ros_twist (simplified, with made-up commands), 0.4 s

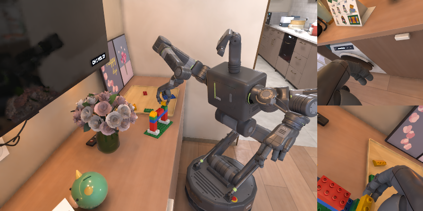R 393 -206 150, -1 -1 -100, 47 -88 1, 25, tips 16 26 124, 24 66 125, 7 66 125, -10 42 56, -22 42 51. L 359 419 182, 0 0 -100, -100 0 0, 77, tips 15 0 124, 24 -93 126, 6 -93 125, -10 -40 66, -21 -39 60. Base. Camera 983 671 692, -47 -75 -47, -84 54 0

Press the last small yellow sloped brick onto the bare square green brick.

right_twist: {linear: {x: 0.000, y: 0.005, z: -0.017}, angular: {x: -0.04, y: 0.02, z: 0.01}}
right_gripper: {position: 0.011}
right_thumb: {thumb_x: 0.000, thumb_y: 0.000, thumb_z: 0.000}
right_index: {index_x: 0.000, index_y: 0.000, index_z: 0.000}
right_middle: {middle_x: 0.000, middle_y: 0.000, middle_z: 0.000}
right_ring: {ring_x: 0.000, ring_y: 0.000, ring_z: 0.000}
right_little: {little_x: 0.000, little_y: 0.000, little_z: 0.000}
left_twist: {linear: {x: 0.000, y: 0.000, z: 0.000}, angular: {x: 0.00, y: 0.00, z: 0.00}}
left_gripper: {position: 0.077}
left_thumb: {thumb_x: 0.000, thumb_y: 0.000, thumb_z: 0.000}
left_index: {index_x: 0.000, index_y: 0.000, index_z: 0.000}
left_middle: {middle_x: 0.000, middle_y: 0.000, middle_z: 0.000}
left_ring: {ring_x: 0.000, ring_y: 0.000, ring_z: 0.000}
left_little: {little_x: 0.000, little_y: 0.000, little_z: 0.000}
cmd_vel: {linear: {x: 0.000, y: 0.000}, angular: {z: 0.000}}
